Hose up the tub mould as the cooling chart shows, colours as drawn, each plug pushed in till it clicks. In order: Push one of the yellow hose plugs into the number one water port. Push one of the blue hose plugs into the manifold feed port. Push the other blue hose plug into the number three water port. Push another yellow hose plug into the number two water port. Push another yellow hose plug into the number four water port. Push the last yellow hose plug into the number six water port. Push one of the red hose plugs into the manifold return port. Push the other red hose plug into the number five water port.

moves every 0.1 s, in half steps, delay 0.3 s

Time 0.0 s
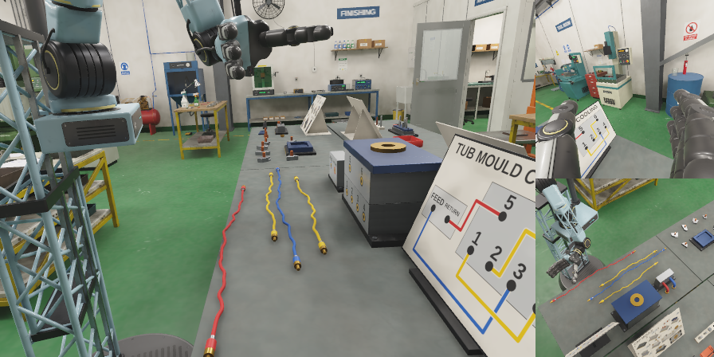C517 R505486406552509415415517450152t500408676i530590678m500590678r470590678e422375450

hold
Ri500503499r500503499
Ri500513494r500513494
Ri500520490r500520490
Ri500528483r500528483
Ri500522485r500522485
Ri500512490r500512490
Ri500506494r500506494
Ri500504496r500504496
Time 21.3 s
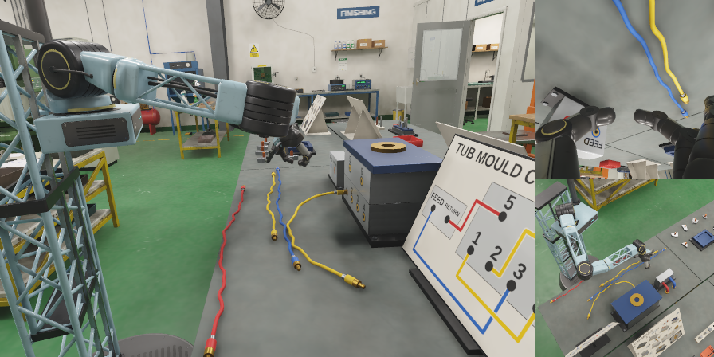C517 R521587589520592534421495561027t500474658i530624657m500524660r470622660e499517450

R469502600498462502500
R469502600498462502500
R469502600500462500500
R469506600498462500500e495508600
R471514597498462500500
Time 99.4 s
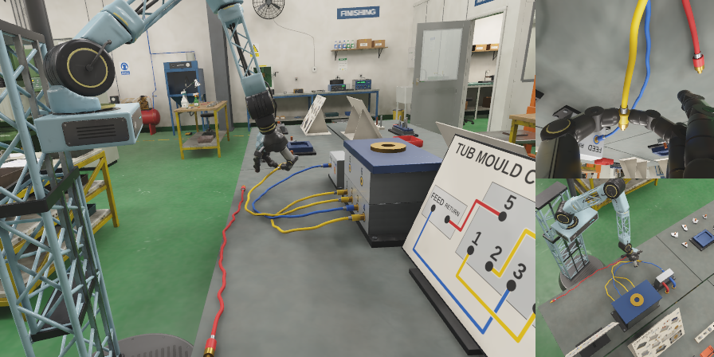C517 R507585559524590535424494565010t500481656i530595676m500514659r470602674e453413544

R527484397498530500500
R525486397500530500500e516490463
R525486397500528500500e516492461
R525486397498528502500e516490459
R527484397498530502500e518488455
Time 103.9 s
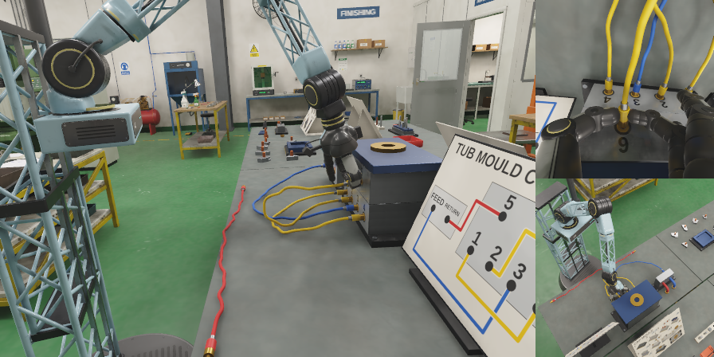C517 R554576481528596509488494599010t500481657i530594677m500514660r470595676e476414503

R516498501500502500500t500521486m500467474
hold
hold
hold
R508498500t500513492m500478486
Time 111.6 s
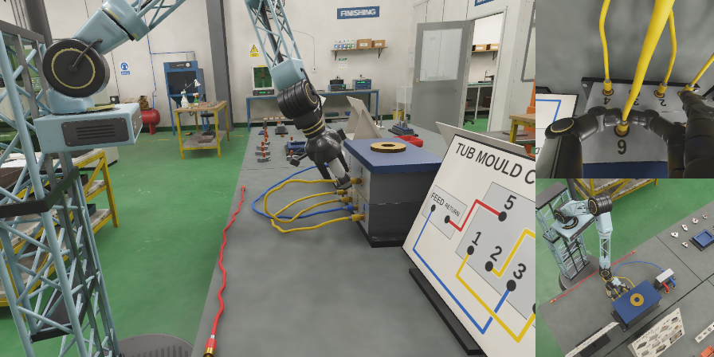C517 R549577481546588508494495600004t500485656i530598675m500512659r470597675e474412504

R536494502
R536492504
hold
hold
R520496503t500518489i500502499m500470479r500502499
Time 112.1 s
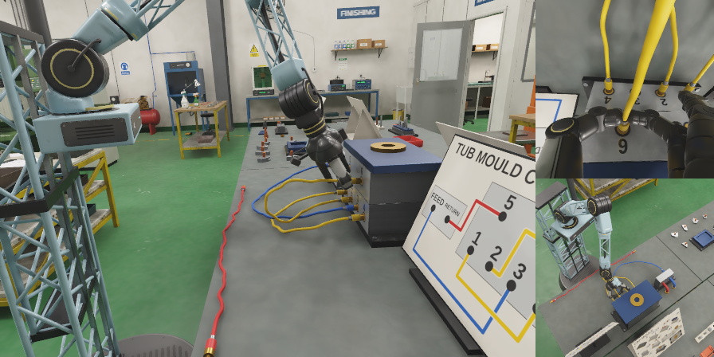C517 R550577481546588507494495600003t500486656i530595676m500513658r470595676e474412504

R504500504t500509495i500513493m500482490r500513494
R500502504t500496500i500517491m500501499r500522487
R500502502t500491502i500522486m500509502r500522486
Rt500491502i500519487m500511502r500516489
R500502500t500492502i500513489m500511502r500511491
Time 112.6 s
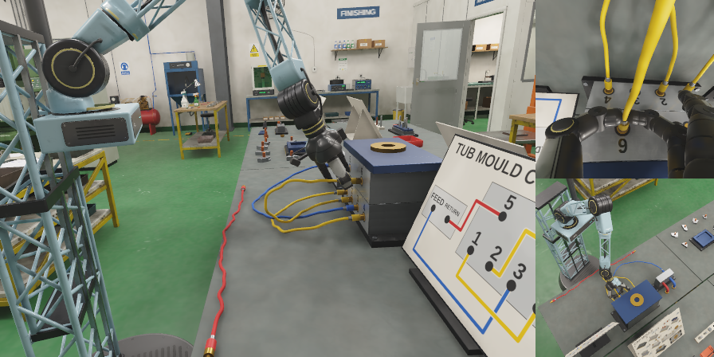C517 R550577481547588508494495600004t500485656i530601673m500512659r470602673e474412506

Rt500496501i500507494m500504501r500506495
Rt500499500
Rm500498500
Rt500501500r500505496
Rt500502500m500498500r500503497
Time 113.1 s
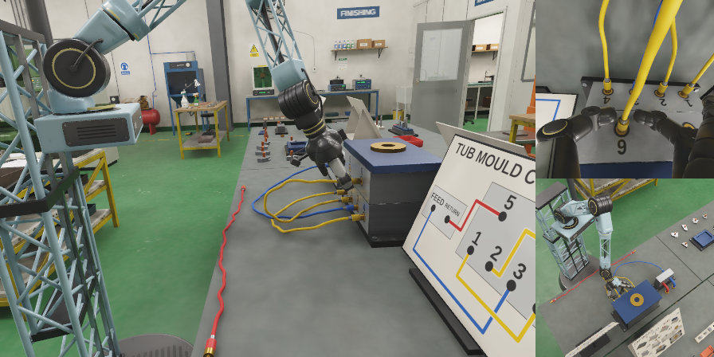C517 R550577481546588508493495600025t500475658i530624657m500523660r470621660e474412505

R498496500i500499501m500497499r500502498
R496494500t500505498i500495504m500492496r500497502
R498494500t500502500i500501500m500497500r500501499
Rt500504500m500496501
Rt500503501m500497502
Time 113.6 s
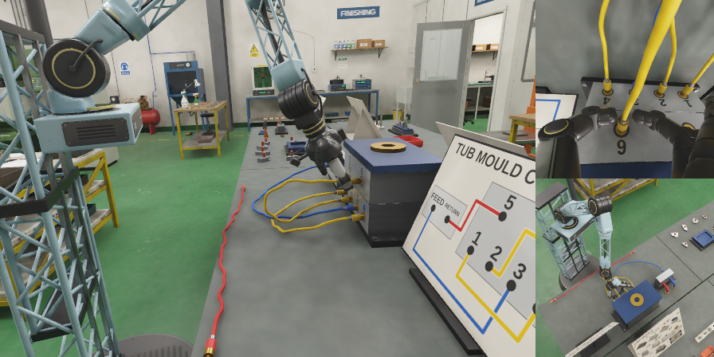C517 R549577481546588508493495600020t500477658i530624657m500520660r470624657e474412504

Rt500504500m500496500
Rt500504500m500495500
Rt500504500m500495500
Rt500502498i500499501m500495497r500499501
Rt500510494i500494505m500483490r500494505
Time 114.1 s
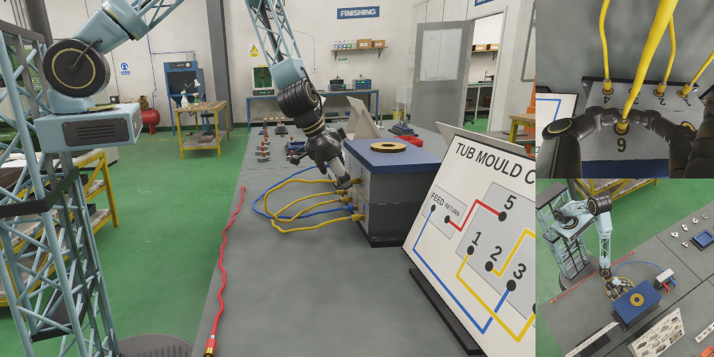C517 R549576481546588508493495600009t500482658i530625656m500514660r470625657e474411504

Rt500518489i500493506m500473481r500493506
Rt500520487i500493506m500469477r500492506
Rt500520487i500492506m500469477r500492506
Rt500520487i500492506r500492506
Rt500519488i500492506m500470479r500492505
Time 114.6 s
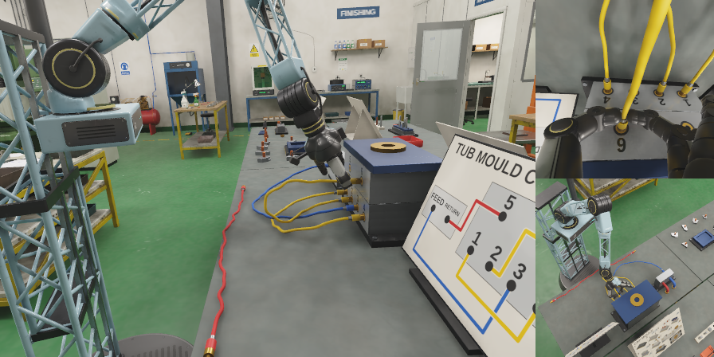C517 R549576481546588508493495600004t500484657i530620661m500511659r470619661e474411504

R500500500i500492505r500492505
R502502500t500521486i500492505m500467475r500492505
R502506500t500520487i500492505m500469477r500492505
R504506500t500517489i500492505m500473481r500492505
Rt500518489i500493504m500471480r500491504
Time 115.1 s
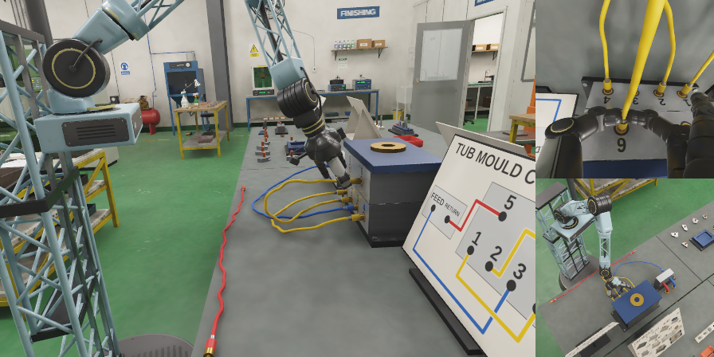C517 R549576481546588508493495600003t500485657i530608670m500511659r470607669e474412505

R506502500t500520487i500496502m500468477r500494503
Rt500521486m500467475r500496502
Ri500499500r500498501
Ri500499500
Ri500498500
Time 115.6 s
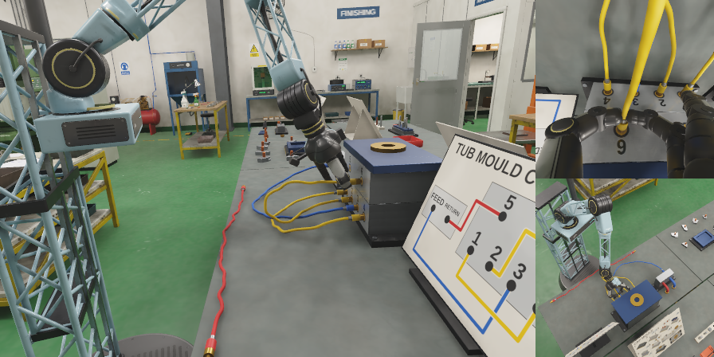C517 R549577481546588508493495600003t500485657i530598675m500511659r470596676e474412505

Ri500497501
R506502500
R508502500
R512500499
R518500499
R522498501
R524498501
R524500501
R524498501
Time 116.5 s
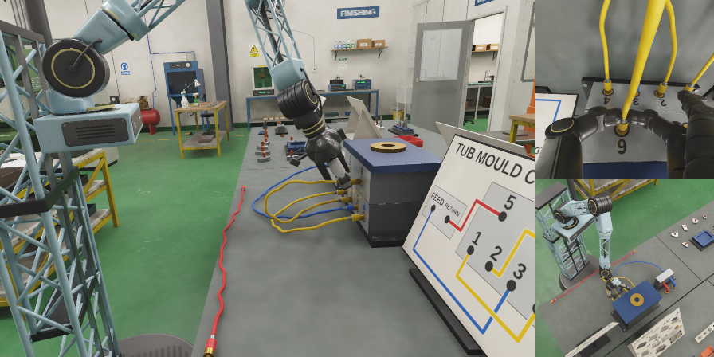C517 R550577481546588508494495600003t500485657i530595676m500511659r470594677e474412504

R526498501
R526498501
R526498501
hold
hold
